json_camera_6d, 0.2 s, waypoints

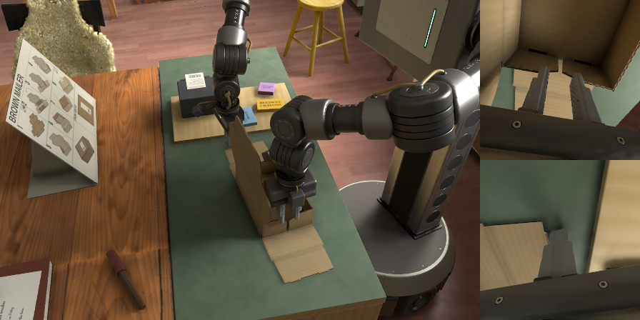R -31 -56 1365, 3 71 71, -41 -64 66, 0. L 116 133 1084, 4 73 69, 95 -25 21, 27. Base. Camera 1670, -4 -73 -69
{"right": {"position": [-0.031, -0.056, 1.365], "rotation": [-0.914, 0.304, -0.269, -0.405, -0.637, 0.656], "gripper": 0.000}, "left": {"position": [0.116, 0.133, 1.084], "rotation": [-0.321, -0.643, 0.696, 0.946, -0.246, 0.210], "gripper": 0.027}, "base": [0.000, 0.000, 0.000]}

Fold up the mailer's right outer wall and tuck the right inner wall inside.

{"right": {"position": [-0.031, -0.047, 1.367], "rotation": [-0.913, 0.306, -0.269, -0.406, -0.637, 0.655], "gripper": 0.000}, "left": {"position": [0.118, 0.142, 1.092], "rotation": [-0.320, -0.641, 0.698, 0.946, -0.252, 0.203], "gripper": 0.030}, "base": [0.000, 0.000, 0.000]}
